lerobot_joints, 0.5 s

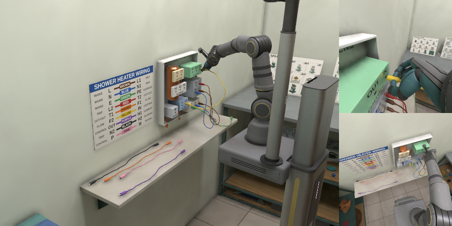R joints -13 7 -35 107 137 -25 -66, 535 -221 348, 66 3 -75, 5 -100 0, 2, tips 14 28 90, 17 47 92, 6 38 52. Torso joints 589. Base. Camera -510 1363 835, 59 -72 -37, -77 -63 1
{"j1.pos": -13.1, "j2.pos": 6.6, "j3.pos": -34.9, "j4.pos": 106.5, "j5.pos": 136.9, "j6.pos": -25.0, "j7.pos": -65.8, "grip.pos": 2, "thumb_x.pos": 14.0, "thumb_y.pos": 28.2, "thumb_z.pos": 90.0, "index_x.pos": 17.0, "index_y.pos": 47.0, "index_z.pos": 92.5, "middle_x.pos": 5.5, "middle_y.pos": 38.0, "middle_z.pos": 52.3, "t1.pos": 588.7, "forward.pos": 0.0, "left.pos": 0.0, "turn_left.pos": 0.0}

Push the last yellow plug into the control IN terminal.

{"j1.pos": -15.0, "j2.pos": 10.5, "j3.pos": -34.9, "j4.pos": 102.8, "j5.pos": 135.2, "j6.pos": -29.9, "j7.pos": -58.7, "grip.pos": 0, "thumb_x.pos": 17.5, "thumb_y.pos": 45.7, "thumb_z.pos": 79.5, "index_x.pos": 19.5, "index_y.pos": 29.5, "index_z.pos": 79.0, "middle_x.pos": 5.5, "middle_y.pos": 38.1, "middle_z.pos": 52.2, "t1.pos": 588.7, "forward.pos": 0.1, "left.pos": 0.0, "turn_left.pos": 0.0}
